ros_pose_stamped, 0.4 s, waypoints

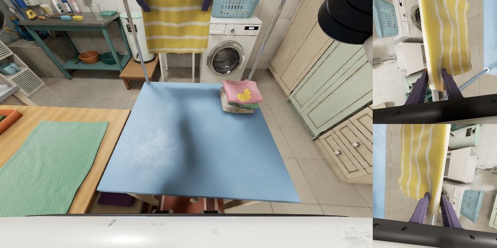R 784 -70 1147, 77 3 -64, 64 -5 77, 31. L 793 152 1145, 76 -10 -64, -64 0 -76, 37. Base. Head 0 52. Camera 145 0 1228, 61 0 -79, 0 -100 0
right_pose: {position: {x: 0.7841, y: -0.0700, z: 1.1473}, orientation: {x: 0.654, y: 0.627, z: 0.316, w: 0.283}}
right_gripper: {position: 0.0308}
left_pose: {position: {x: 0.7930, y: 0.1523, z: 1.1453}, orientation: {x: -0.627, y: 0.654, z: -0.329, w: 0.266}}
left_gripper: {position: 0.0370}
base: {forward: 0.0000, left: 0.0000, turn_left: 0.000}
head: {pan: 0.001, tilt: 0.909}

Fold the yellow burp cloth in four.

right_pose: {position: {x: 0.7854, y: -0.0695, z: 1.1484}, orientation: {x: 0.654, y: 0.626, z: 0.316, w: 0.283}}
right_gripper: {position: 0.0233}
left_pose: {position: {x: 0.7958, y: 0.1524, z: 1.1492}, orientation: {x: -0.627, y: 0.654, z: -0.329, w: 0.266}}
left_gripper: {position: 0.0270}
